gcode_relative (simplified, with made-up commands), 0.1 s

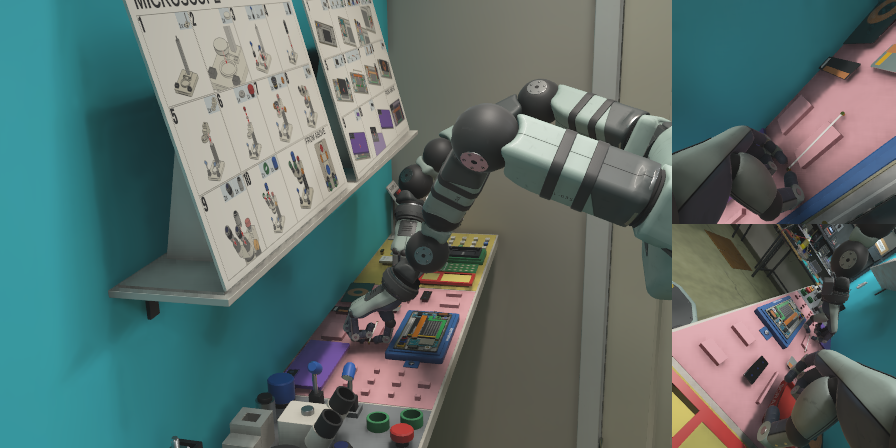R 545 -173 31, 3 1 -100, -2 100 1, 22, tips 13 15 91, 14 63 92, 5 36 62, -8 34 55. L 564 71 3, 3 0 -100, -99 -16 -3, 5, tips 14 -27 90, 15 -53 92, 5 -37 62, -8 -34 55. Base. Camera 210 1266 591, 31 -91 -28, -95 -31 -5

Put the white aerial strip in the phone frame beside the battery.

T1 G91 G1 X0.0 Y0.0 Z0.0 A0.0 B0.0 C0.0 S21.5
T2 G91 G1 X0.0 Y0.0 Z0.0 A0.0 B0.0 C0.0 S2.7
T2 M100 (thumb) 0.0 -2.2 -0.4
T2 M100 (index) -0.1 4.1 -0.9
